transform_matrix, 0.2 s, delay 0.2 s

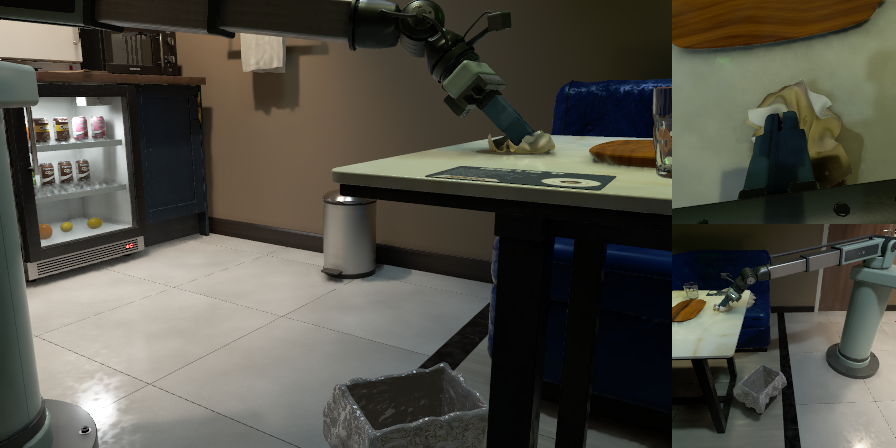R 970 -454 746, 53 -49 -69, -68 -73 0, 2. Camera 555 -1186 797, 19 96 -22, 98 -20 0
matrix: 0.510 -0.679 0.527 0.970 -0.471 -0.734 -0.490 -0.454 0.720 0.002 -0.694 0.746; gripper: 0.002

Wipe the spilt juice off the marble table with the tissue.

matrix: 0.510 -0.680 0.528 0.972 -0.471 -0.734 -0.490 -0.439 0.720 0.001 -0.694 0.745; gripper: 0.004
